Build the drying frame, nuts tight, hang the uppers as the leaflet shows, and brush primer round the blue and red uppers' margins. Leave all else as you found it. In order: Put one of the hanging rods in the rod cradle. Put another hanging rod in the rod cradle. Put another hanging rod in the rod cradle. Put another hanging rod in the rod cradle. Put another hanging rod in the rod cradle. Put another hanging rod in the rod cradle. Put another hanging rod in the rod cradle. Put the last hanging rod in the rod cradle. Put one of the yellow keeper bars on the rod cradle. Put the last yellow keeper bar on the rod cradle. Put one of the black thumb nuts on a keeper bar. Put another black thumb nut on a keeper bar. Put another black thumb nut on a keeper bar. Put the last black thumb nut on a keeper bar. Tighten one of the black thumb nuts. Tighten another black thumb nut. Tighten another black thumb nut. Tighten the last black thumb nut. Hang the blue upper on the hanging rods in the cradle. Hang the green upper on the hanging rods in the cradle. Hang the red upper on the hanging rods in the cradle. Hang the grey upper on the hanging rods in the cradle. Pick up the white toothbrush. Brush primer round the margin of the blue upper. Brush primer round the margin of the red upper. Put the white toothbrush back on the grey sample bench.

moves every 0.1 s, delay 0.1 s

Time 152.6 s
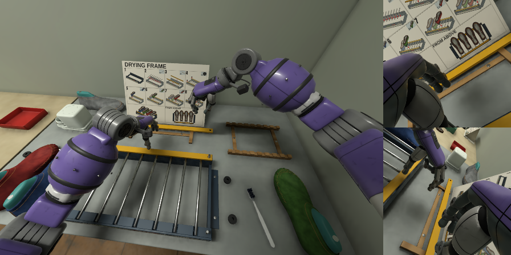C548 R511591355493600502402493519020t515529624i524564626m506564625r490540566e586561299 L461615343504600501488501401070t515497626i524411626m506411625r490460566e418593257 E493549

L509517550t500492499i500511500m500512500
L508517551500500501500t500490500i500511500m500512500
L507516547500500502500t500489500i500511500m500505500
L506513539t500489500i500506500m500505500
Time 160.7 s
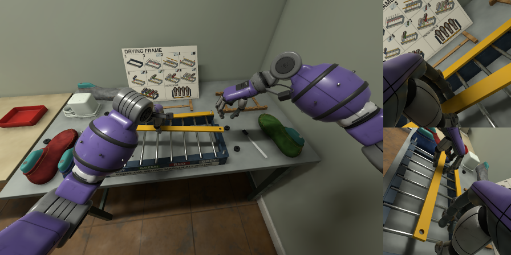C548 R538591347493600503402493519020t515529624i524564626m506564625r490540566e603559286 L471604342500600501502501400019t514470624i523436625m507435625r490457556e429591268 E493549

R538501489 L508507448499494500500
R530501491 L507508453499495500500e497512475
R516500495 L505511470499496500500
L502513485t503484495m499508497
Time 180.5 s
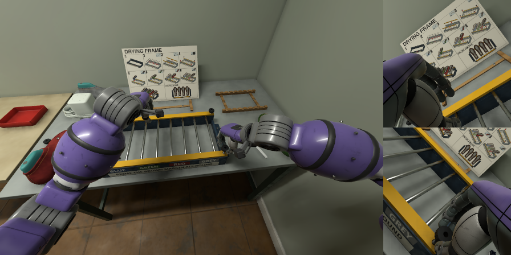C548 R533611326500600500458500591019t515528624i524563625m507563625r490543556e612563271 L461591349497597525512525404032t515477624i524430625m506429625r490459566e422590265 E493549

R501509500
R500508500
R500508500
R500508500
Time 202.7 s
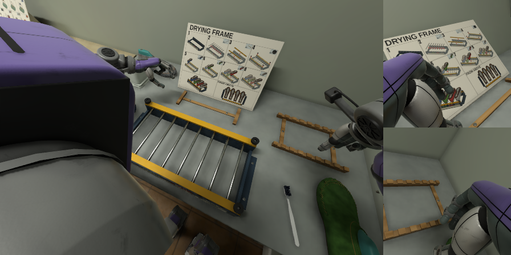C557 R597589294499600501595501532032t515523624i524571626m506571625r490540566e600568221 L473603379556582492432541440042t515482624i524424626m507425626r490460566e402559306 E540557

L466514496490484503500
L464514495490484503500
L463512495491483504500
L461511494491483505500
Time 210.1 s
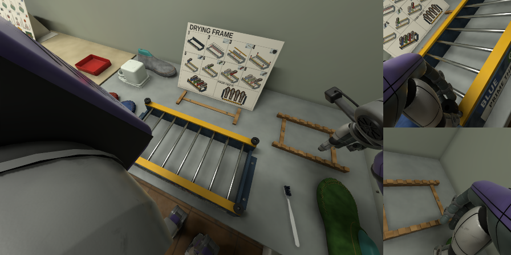C557 R597589294499600501595501532032t515523624i524571626m506571625r490540566e600568221 L427609309500600500418500443019t515472625i524439625m506437626r490457556e400556225 E540557

L501502500t501485496i499505499
L501505499
L501508498
L500508499
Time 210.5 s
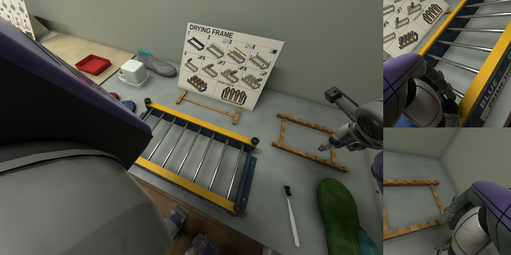C557 R597589294499600501595501532032t515523624i524571626m506571625r490540566e600568221 L428610308500600500418500443019t515472624i524438625m507437626r490457556e400556225 E540557

L500508500
L500508500
L500507500i499506498
hold
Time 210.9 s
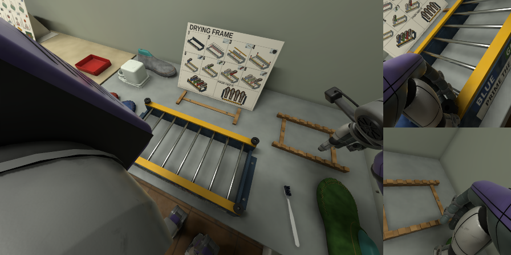C557 R597589294499600501595501532032t515523624i524571626m506571625r490540566e600568221 L428614308500600500418500443019t515472624i524438626m507437626r490457556e401558225 E540557

L500501500500513501500t500484496m499509496
L499501500500535501500t501482495i499507498m499510496
L499501500500551500500t501481495i499508498
L500501500500556500500
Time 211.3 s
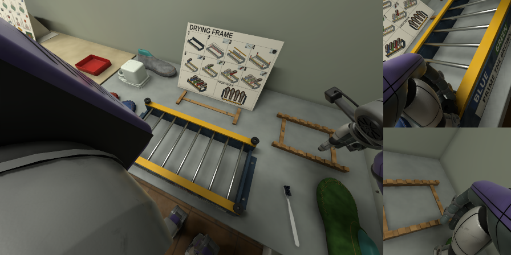C557 R597589294499600501595501532032t515523624i524571626m506571625r490540566e600568221 L428614308499600500407499464018t515472625i524439625m506437625r490457556e396557231 E540557

L500501500500558500500t499481494
L500501500499557500500
L501501501499558500500
L501501501499558500500
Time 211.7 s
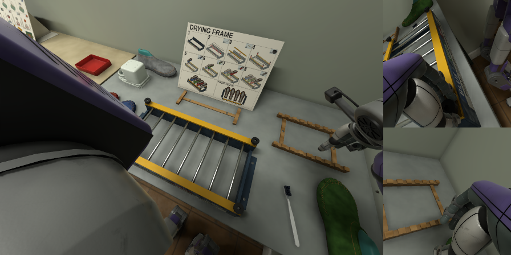C557 R597589294499600501595500532032t515523624i524571626m506571625r490540566e600568221 L428615308500600501410499543018t516472625i524440625m506437625r490457556e388553254 E540557

L501501501500558500500e496484552
L502500500500557500500
L502500500500558501500
L502501500500557500500
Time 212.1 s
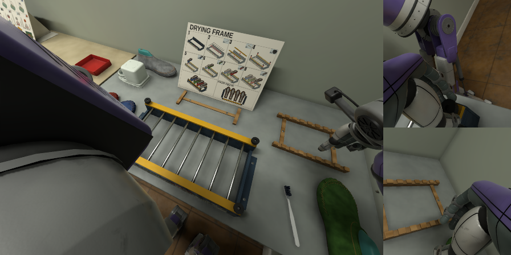C557 R597589294499600501595500532032t515523624i524571626m506571625r490540566e600568221 L427614308500600501473499596018t517472625i524440626m506438625r490457556e386547275 E540557

L502501500499544500500
L502500500499523500500
Lt496481494i498508497
L502501499
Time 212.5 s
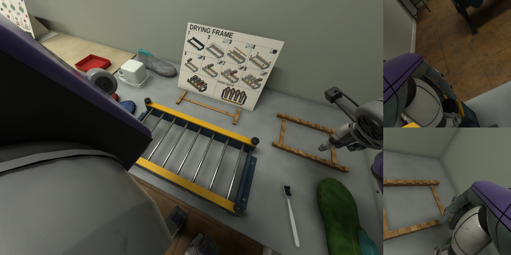C557 R597589294499600501595500532032t515523624i524571626m506571625r490540566e600568221 L427614308499600500532500595018t517472625i524439626m506438625r490457556e388543286 E540557

hold
Rt500498500i500502500m500502500 Lt498490498i499504499m500504499
Lt501500500i500500501m500501500
Lt500501500i500499500m500499500
Lt500501500i500499500m500498500
Lt499502500i500498500m500497500
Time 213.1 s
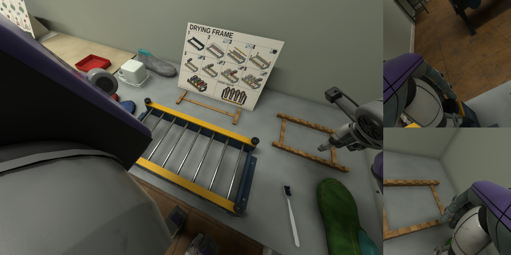C557 R597589294499600501595500532036t515521624i524572626m506572625r490540566e600568221 L427614308500600500533500594021t518473625i524437626m506437626r490457556e388543287 E540557

Lt499502500i500498500m500497500
Lt498507499i500490499m500492499r500501504
Lt498506499i499491499r500502506
Lt498503500m500495500r500503507
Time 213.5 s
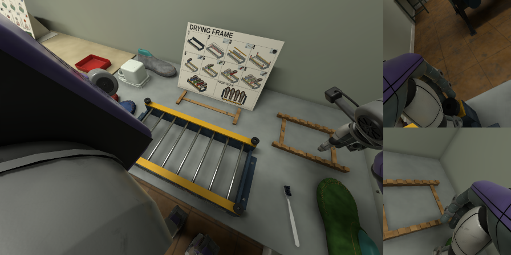C557 R597589294499600501595501532036t515521624i524572626m506572625r490540566e600568221 L428615308500600500533500594032t517478625i524431626m506431625r490458558e388543287 E540557

Li499498500r500501505
Lt499498500r500500504
Li500501500
R499500501500497500500 L501492501r500500502
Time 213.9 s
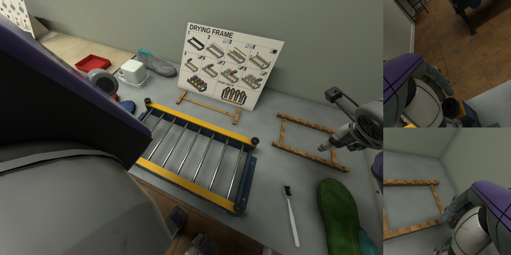C557 R597589294499600501595501532036t515521624i524572626m506572625r490540566e600568221 L428615308500600500533500594037t515479625i523427625m506428625r490460565e388543287 E540557

R498501501500491500500 L502478502501499499500
R497502502500486499500 L507474506502495497500e498499494
R496502502500483499500 L514481513504489495500e499500499
R496502503499481499500 L519489520506485493500
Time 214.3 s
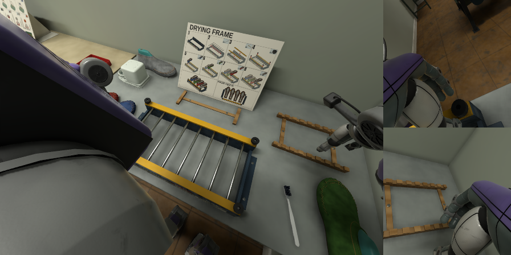C557 R596589295500600501589500546036t515521624i524572626m506572625r490540566e601568219 L430607310503600503528497596036t515478624i524428625m506428625r490460566e387543285 E540557

R496503503499480499500 L521496522507484492500
R496501504500480499500 L521499521507483492500
R496502503500481499500 L520499520506484492500
R496502503500481499500 L522499521507483491500
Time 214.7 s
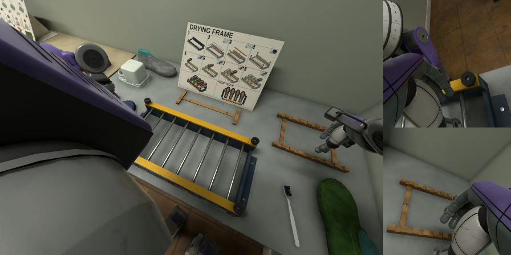C557 R594590296501600500572499569036t515521624i524572626m506572625r490540566e603566213 L439605320512598514503486599036t515478624i524428625m506428625r490460566e388545286 E540557

R496502503500481500500 L522500521507484491500
R496502503500481500500e505493489 L521500521507484492500
R496502503500481499500 L521499521507484492500
R497502503500481499500 L522499521507483492500
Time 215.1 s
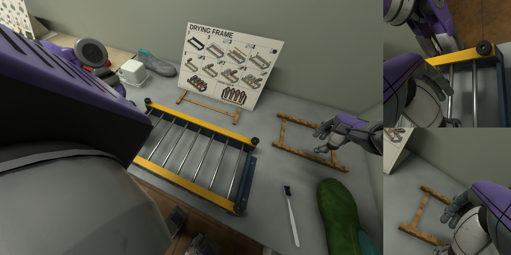C557 R592591298503600500549499587036t515521624i524572626m506572625r490540566e605564209 L449604329518594527477477595036t515478624i524428625m506428625r490460566e389549287 E540557

R496502503499481499500 L522500520507484492500
R496502503499481499500 L521500521507484491500e502506500
R496502503500480500500 L521500521507484491500
R496502502500481500500 L520499520507484492500
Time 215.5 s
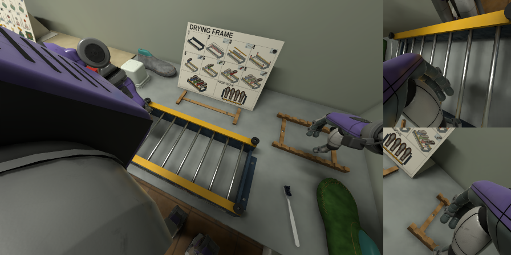C557 R591592299504600500523499597036t515521624i524572626m506572625r490540566e606562206 L458604339521589541452473583036t515478624i524428625m506428625r490460566e390552288 E540557

R496502502500481499500 L520499518506483492500
R496503503500481499500 L518500517505483492500
R496502503500481499500 L516500516505483493500
R495502503499481499500 L514500514504483493500
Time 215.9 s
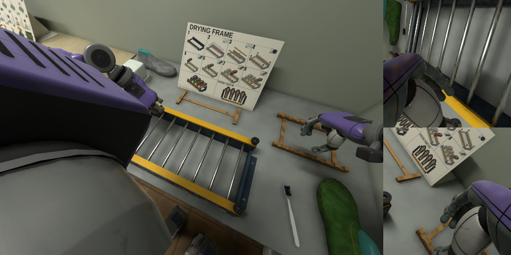C557 R589593300505600501494499600036t515521624i524572626m506572625r490540566e606561205 L466603347519583553430473566036t515478624i524428625m506428625r490460566e392555288 E540557

R494502503499481500500 L512500513503482493500
R494503504500481500500 L508501511502482493500
R494504503500481500500 L506501510502482493500
R492504503499481500500 L505500508501482493500
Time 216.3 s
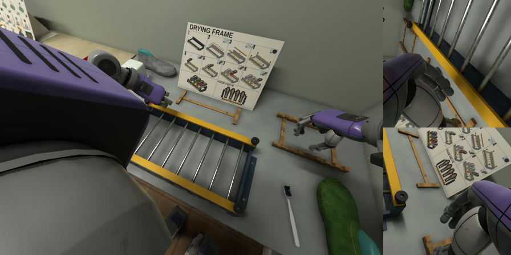C557 R586594302506600502466500594036t515521624i524572626m506572625r490540566e607560207 L471603353511579561412479544036t515478624i524428625m506428625r490460566e393559287 E540557

R492503504499481499500 L503500506500483493500
R491504504500480499500 L500500505499482494500
R490505504500480500500 L498501504498482494500
R491504503499482501500 L497501503498482494500
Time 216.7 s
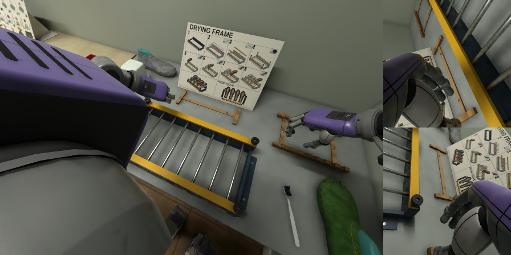C557 R583596303506600503440501580036t515521624i524572626m506572625r490540566e606560212 L471603356502579562402488519036t515478624i524428625m506428625r490460566e394564283 E540557

R490504503499481500500 L496501502497482494500
R489505504499481500500 L496500501497482494500
R488506504499481500500 L495500502497482494500
R488506504499481500500 L495500502497482494500
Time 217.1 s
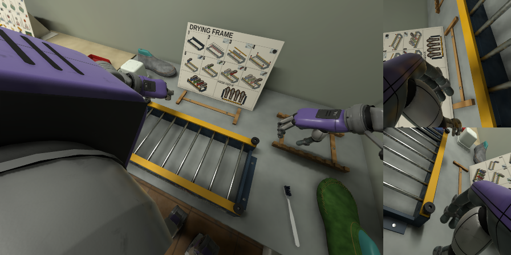C557 R578598305504600503420502560036t515521624i524572626m506572625r490540566e604561219 L469604356493581558400498492036t515478624i524428625m506428625r490460566e397571278 E540557

R488505504499481501500e494497520 L495501502497482494500
R488505505499481501500 L496501502497482494500
R488505505499481500500 L496500503498483494500
R488506504499481500500 L495501503497482494500
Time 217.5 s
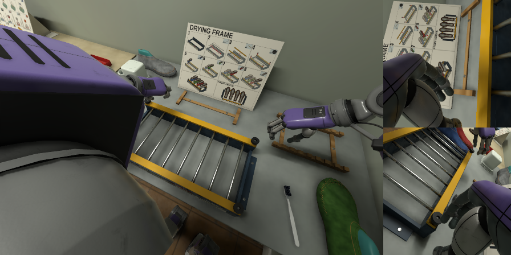C557 R573600307503600503406501535036t515521624i524572626m506572625r490540566e602561227 L467605357486585551406505465036t515478624i524428625m506428625r490460566e402579273 E540557

R488505504499481500500 L495501502497482494500
R488506504499481500500 L495500502497482494500
R488506504499481500500 L495500503497482494500
R488505504499481501500 L495500503497482494500
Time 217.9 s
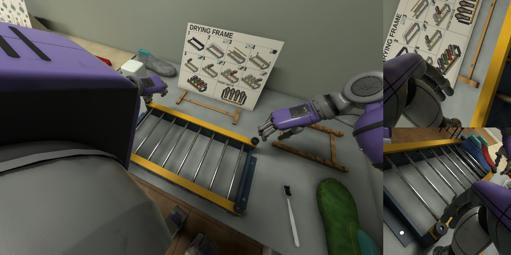C557 R568603309502600502400502507036t515521624i524572626m506572625r490540566e597561237 L465605358481589543420511441036t515478624i524428625m506428625r490460566e409586270 E540557

R488505504499481501500 L495501502497482494500
R488506504499481500500 L495501502497482494500
R488506504499481500500 L495500503497482494500e522516499
R489506504499483500500 L495500503498482494500e523515501
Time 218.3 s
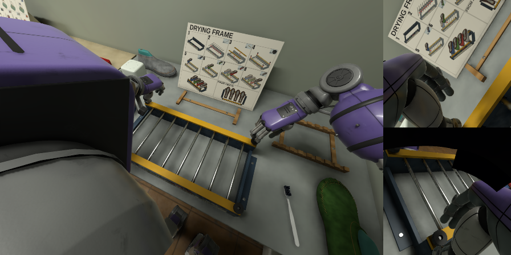C557 R562605310500600501402500478036t515521624i524572626m506572625r490540566e592560246 L462605359480592533440515422036t515478624i524428625m506428625r490460566e417593269 E540557

R491509503500487500500 L495501503497482494500e521513502
R494509502500492500500 L494501503497483494500
R498505501500496500500 L495500503497483494500
L495500502497482495500
